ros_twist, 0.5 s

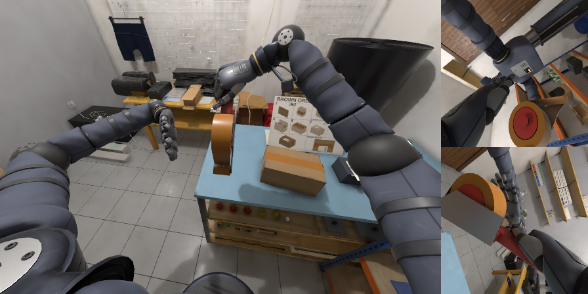R 570 150 1177, 31 39 -87, -57 81 16, 0, tips 66 96 78, 22 43 80, 5 42 75, -12 40 69, -28 43 67. L 419 182 1141, 5 -100 2, 99 5 -16, 30, tips 55 -104 75, 27 -144 97, 4 -153 102, -18 -145 97, -40 -123 85. Base. Head 17 43. Camera 130 24 1397, 70 22 -68, 30 -96 0

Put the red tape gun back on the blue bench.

right_twist: {linear: {x: 0.000, y: 0.001, z: 0.000}, angular: {x: -0.01, y: 0.01, z: 0.00}}
right_gripper: {position: 0.000}
right_thumb: {thumb_x: 0.000, thumb_y: 0.000, thumb_z: 0.000}
right_index: {index_x: 0.000, index_y: 0.000, index_z: 0.000}
right_middle: {middle_x: 0.000, middle_y: 0.000, middle_z: 0.000}
right_ring: {ring_x: 0.000, ring_y: 0.000, ring_z: 0.000}
right_little: {little_x: 0.000, little_y: 0.000, little_z: 0.000}
left_twist: {linear: {x: 0.000, y: 0.000, z: 0.000}, angular: {x: 0.00, y: 0.00, z: 0.00}}
left_gripper: {position: 0.030}
left_thumb: {thumb_x: 0.000, thumb_y: 0.000, thumb_z: 0.000}
left_index: {index_x: 0.000, index_y: 0.000, index_z: 0.000}
left_middle: {middle_x: 0.000, middle_y: 0.000, middle_z: 0.000}
left_ring: {ring_x: 0.000, ring_y: 0.000, ring_z: 0.000}
left_little: {little_x: 0.000, little_y: 0.000, little_z: 0.000}
cmd_vel: {linear: {x: 0.061, y: -0.002}, angular: {z: -0.138}}
head: {pan: 0.00, tilt: 0.00}
